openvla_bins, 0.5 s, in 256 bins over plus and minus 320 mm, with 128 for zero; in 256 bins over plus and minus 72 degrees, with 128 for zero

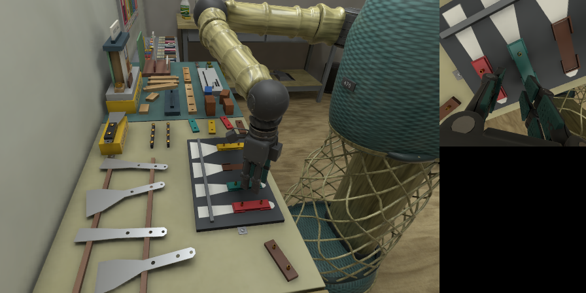R 92 88 665, -4 80 60, 52 -49 70, 36. Base. Camera 523, 4 -81 -59

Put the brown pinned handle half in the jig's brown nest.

140 161 85 125 169 158 83 128 128 128
